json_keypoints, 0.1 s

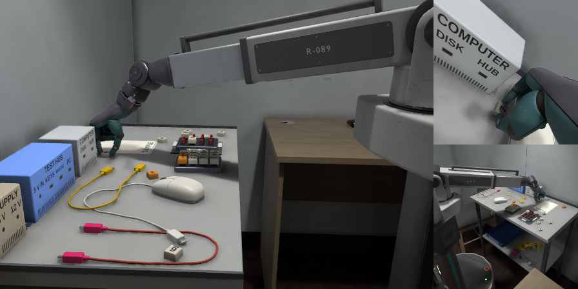R 604 -487 16, 0 0 -100, 90 -43 0, 1, tips 15 33 121, 15 64 122, 6 34 82, -8 30 74, -17 31 65. Base. Camera 622 562 350, -28 -91 -29, -96 29 2
{"arm": {"points": [604.2, -487.0, 136.3, 594.8, -482.6, 16.3, 613.9, -491.6, 16.4], "thumb": [14.9, 32.9, 121.2], "index": [15.5, 64.1, 122.2], "middle": [6.4, 33.9, 81.7], "ring": [-8.2, 30.0, 73.9], "little": [-16.7, 31.0, 65.3]}, "base": [0.0, 0.0, 0.000]}

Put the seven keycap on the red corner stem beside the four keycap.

{"arm": {"points": [602.5, -487.0, 138.3, 593.7, -482.8, 18.3, 611.7, -491.4, 18.4], "thumb": [16.9, 47.0, 116.1], "index": [17.4, 49.4, 118.4], "middle": [6.4, 32.9, 77.7], "ring": [-8.2, 29.0, 69.9], "little": [-15.8, 30.0, 61.3]}, "base": [0.0, -0.2, 0.000]}
